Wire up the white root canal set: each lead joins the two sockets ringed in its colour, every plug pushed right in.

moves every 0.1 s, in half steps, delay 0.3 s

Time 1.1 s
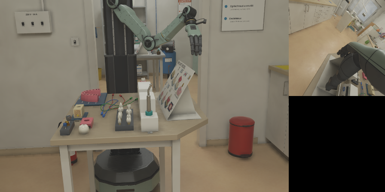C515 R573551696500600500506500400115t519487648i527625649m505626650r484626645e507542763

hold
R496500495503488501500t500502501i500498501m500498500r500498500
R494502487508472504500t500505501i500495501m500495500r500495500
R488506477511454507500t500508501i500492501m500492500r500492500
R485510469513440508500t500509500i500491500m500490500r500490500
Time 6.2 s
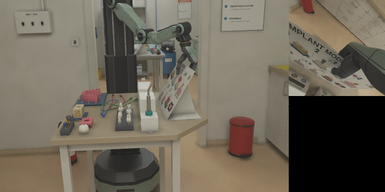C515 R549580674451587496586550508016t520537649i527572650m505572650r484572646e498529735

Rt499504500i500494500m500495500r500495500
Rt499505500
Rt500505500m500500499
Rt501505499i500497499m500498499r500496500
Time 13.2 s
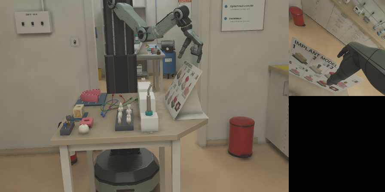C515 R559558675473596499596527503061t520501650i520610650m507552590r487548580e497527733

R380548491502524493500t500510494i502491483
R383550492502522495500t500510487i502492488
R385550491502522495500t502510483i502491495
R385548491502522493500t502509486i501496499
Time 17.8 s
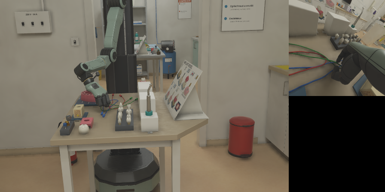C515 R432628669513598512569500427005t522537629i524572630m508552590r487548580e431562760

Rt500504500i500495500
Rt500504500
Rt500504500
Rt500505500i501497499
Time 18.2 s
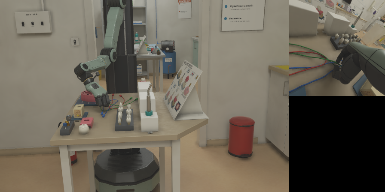C515 R432628669513598512569500427000t522541629i525566631m508552590r487548580e431562760

Rt500505500i501495499
Rt500502499i500498499
Rt500504497i500496497m500500499r500500499
Rt501508495i502492495m500500496r500500496
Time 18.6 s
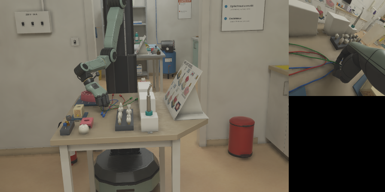C515 R432628669513598512569500427000t522545629i525564631m508552589r487548580e431562760

Rt501510495i502490494
R497500499m500500496r500500496
R488496496500502500500m500500496r500500497
R477492489500506500500m500500496r500500497
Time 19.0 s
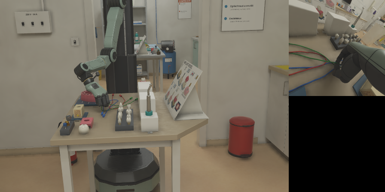C515 R432628669513598512569500427000t523546629i526563631m508552587r487548578e431562760

R467488484500508500500m500500496r500500497
R459486480500508500500m500500496r500501497
R454482478500510500500m500500496r500501497
R454484478501510502500m500500497r500501497
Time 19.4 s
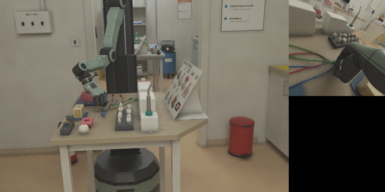C515 R429627667514598512567500425000t523546628i525563630m508552582r487548574e430561759

R459484478499510503500m500501497r500501497
R465488485498508501500
R477490489r500501498
R487494492500504500500m500501499r500502499
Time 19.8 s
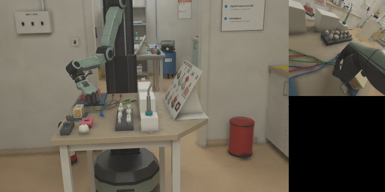C515 R419623662514598511561500421000t523546628i525563630m508552578r487550570e425558755

R492498496
hold
hold
hold
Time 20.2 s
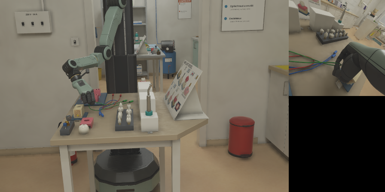C515 R414622660515598510558499418000t523546628i525563630m508554576r487552567e422556752

hold
Ri502491495m500500501
Rt500503498i500499498m500498503r500498503
Rt499492501i498511500m500499507r500499506
Rt499486501i497518500m500499511r500497509
Rt500485502i498518500m500500510r500499507
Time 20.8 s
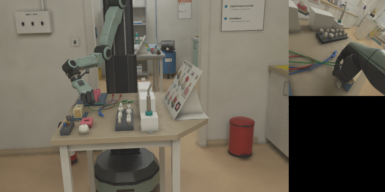C515 R414622660515598510558500418000t523546628i526563631m508554575r487552567e422556752

Rt500491501i499509500r500499506
Rt500497499m500500503r500499504
Rr500499502
hold
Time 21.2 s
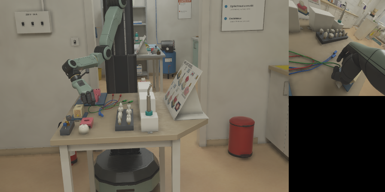C515 R414621660515598510558500418012t522534629i523579630m508552586r487549576e422556752

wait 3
R501496502500498500500
R503480509500492500500
R510466522500488500500
R525462548500482500500
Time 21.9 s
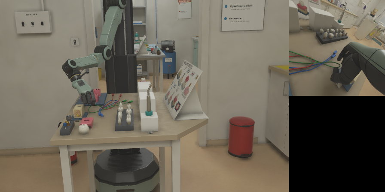C515 R414621660515598510558500418016t522531628i523581630m508552589r487548580e422556752

R543468574502478499500
R552482590502478499500
R555494599501480497500
R556498601503480497500
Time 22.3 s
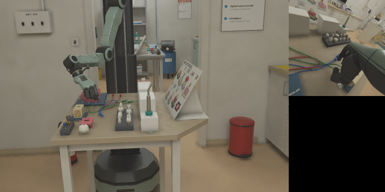C515 R418614668513599511566499425016t522531628i523581630m508552589r487548580e424559756

R556498601504480499500
R556500601506478498500
R557500603506478498500
R556502601506478498500
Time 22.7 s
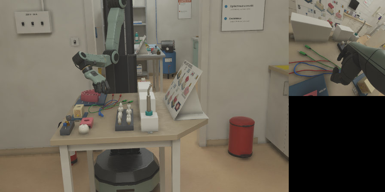C515 R430612689512598513577499436016t522531628i523581630m508552589r487548580e432566772

R556508601506478498500
R551518599505478496500
R544528597507478495500
R531536584507480495500
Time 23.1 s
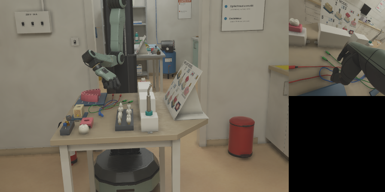C515 R442612712509598517586501450016t522531628i523581630m508552589r487548580e441570788

R520540571506482498500
R509536556506486498500
R502528544503488497500
R499518528
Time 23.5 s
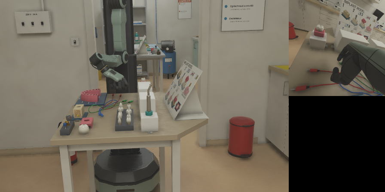C515 R451619732508597522593500464016t522531628i523581630m508552589r487548580e448571803

R498510518502496499500
hold
hold
hold
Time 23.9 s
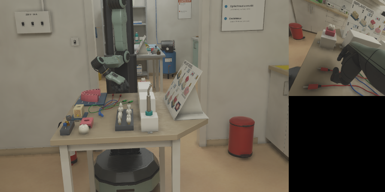C515 R452624740508597524596499470016t522531628i523581630m508552589r487548580e450571809

hold
hold
R499512515498494501500
R498522530498488501500
R497530535498484501500
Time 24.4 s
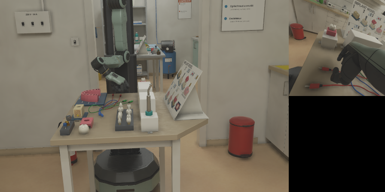C515 R451624741508597525596499471016t522531628i523581630m508552589r487548580e450571809

R497532528498482501500
R498530518500482500500
R500526506500484500500
R500520500501488502500
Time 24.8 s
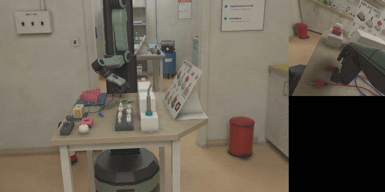C515 R451629746506597524598499479016t522531628i523581630m508552589r487548580e452570812

R500514500501492502500
hold
hold
Rt500501501i500499501
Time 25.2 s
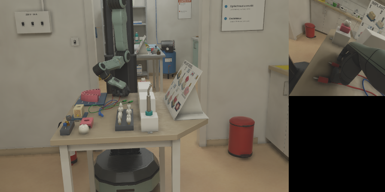C515 R451635748503597524600500491016t522531628i523581630m508552589r487548580e451570811

Rt499504501i500496501
hold
Ri500496501
Rt500503500i501495500
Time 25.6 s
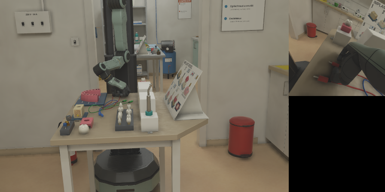C515 R450635748502597524600500493016t523532628i523581630m508552589r487548580e451570811

hold
Rt500502500i501495500
Rt499502501i500496501
Rt499503501i500496501
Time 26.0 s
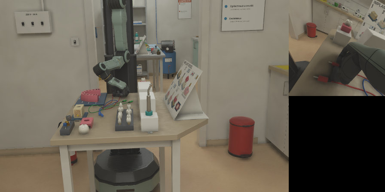C515 R450635748502597524600500493010t522535628i524576630m508552589r487548580e451570811

Rt499503501i500496501
Rt500503501i501495501
Rt500503501i501495500
Rt500502499i500498498
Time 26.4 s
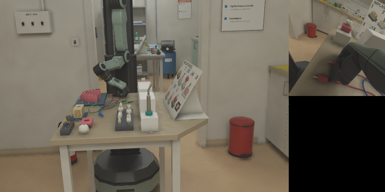C515 R450635748502597524600500493005t523537628i524571630m508552589r487548580e451570811

Rt501508496i501493495m500500497r500500497
Rt501513494i502488492m500500496r500500496
Rt502514494i503487493
Rt502515494i503486493m500500496r500500496
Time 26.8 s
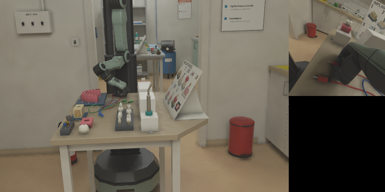C515 R450635748502597524600500493001t522539628i525567631m508552589r487548580e451570810

Rm500500496
Rm500500496r500500497
Rm500500496r500501497
R500504500500502500500
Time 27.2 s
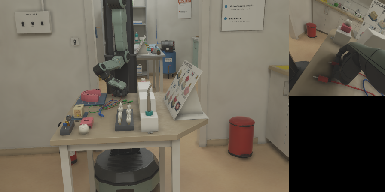C515 R450635748502597524600500493000t523541627i529565629m508553585r487548575e451570810

R501498497504508505500m500500496r500501497
R502488493508514510500
R506470475505516513500t502513494i502488494m500501497r500501497
R508452451498516511500t502509496i502492496m500501498
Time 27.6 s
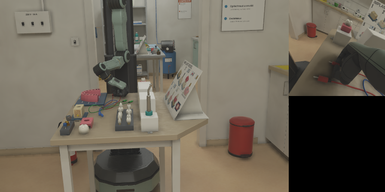C515 R450635748502597524600500492000t522541627i525566629m508553580r487549571e451570811

R513438428488510508500t501506498i501495498m500501498r500501498
R516430412481504507500i501495497r500502499
R520428404479498505500t502508497i501494497
R524428403480494505500t502510496i502492496
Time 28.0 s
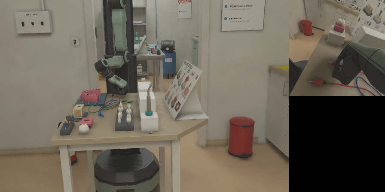C515 R451629743496596527598509481000t522541628i525566630m508554576r487550568e450571810

R528432404480492505500t502511495i502491495m500500501
R532436402480490503500t502512494i502489494
R538440402480486505500t502514493i501488493
R544444402483482506500t502515492i501486492
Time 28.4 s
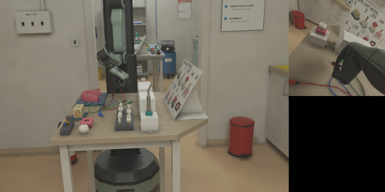C515 R455615724491599514597511480000t522540628i525566630m508554575r487552567e446571798

R555454401484478508500t503515492
R563464402487472511500i503487492
R571474406490466514500
R576484408493462517500
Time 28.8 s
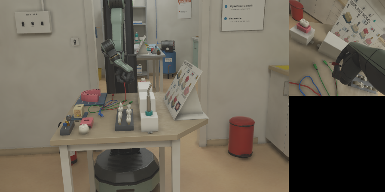C515 R463599699486599497598514489000t522541628i525566630m508554576r487552567e445569778

R576492419496460520500
R572494426500458523500
R566492435500458523500
R561486443500458523500
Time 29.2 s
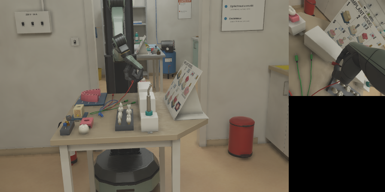C515 R478593677477596486596525513000t523541628i525566631m508554576r487552567e452561755

R557484451500458523500
R554480454498458524500
R552478455496456527500
R556474453493454528500
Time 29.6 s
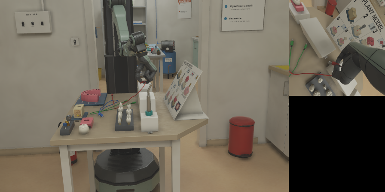C515 R491591662466592479583539539000t523541628i525566631m508554576r487552567e466546736

R561468449489450529500
R561468451486448528500
R560470452483448523500
R551474457481454519500
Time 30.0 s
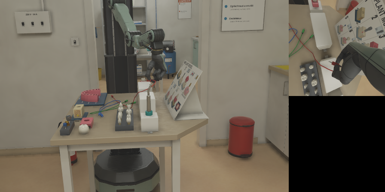C515 R503587651458584465556554562000t523541628i525566631m508554576r487552567e481530725

R541478467481464513500
R529484475484472508500
R518492483489482506500
R509496490494490502500t502511495i502490494m500500499
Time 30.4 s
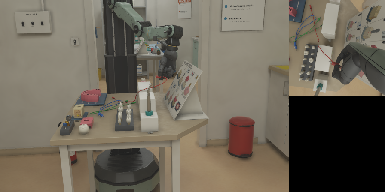C515 R517579638461568438513571570000t523541628i525566631m508554576r487552567e494516723

Rt501507497i501494496
Rt501506498i501495497
hold
hold
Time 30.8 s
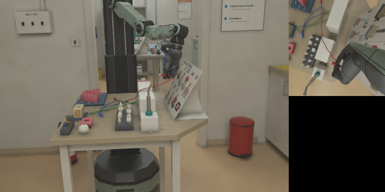C515 R522576633468561428500576565000t523541628i525566631m508554576r487552567e497516725

hold
hold
R500508500e502504499
R500522500e502516499
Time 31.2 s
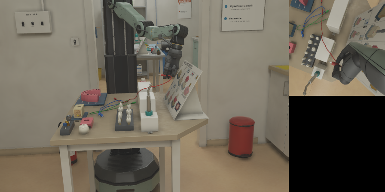C515 R522576633469561427500577564000t523541628i525566631m508554575r487552567e497516725

R500534500e502530499
R500542500e502536499
R500546500e502536499
R500540500e502536499
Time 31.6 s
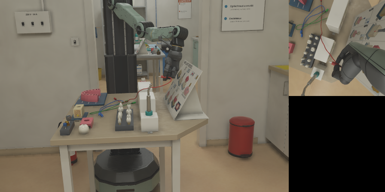C515 R522578633469561427500577564000t523541628i525566631m508554575r487552567e497518725

R500534500e502536499
R500532500e500536500
R500536500e500536500
R500536500e500536500
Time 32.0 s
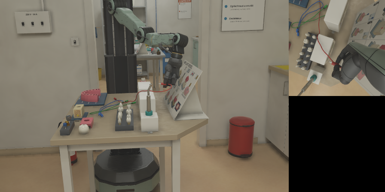C515 R522588633469561427500576564000t523541628i525566631m508554575r487552567e497526725

R500534500e500536500
R500534500e502536499
R500536500e502538499
R500538500e500540500
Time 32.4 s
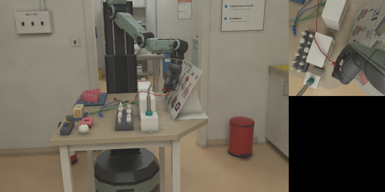C515 R522597633469561427500577564000t523541628i525566631m508554575r487552567e497534725

R500538500e500540500
R500538500e500538500
R500538500e500538500
R500532500e500540500
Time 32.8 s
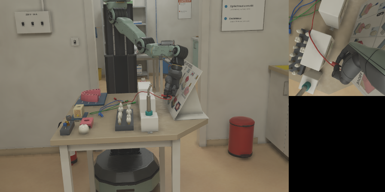C515 R522605633469561427500577564000t523541628i525566631m508554575r487552567e497542725

R500520500e500536500
hold
hold
hold
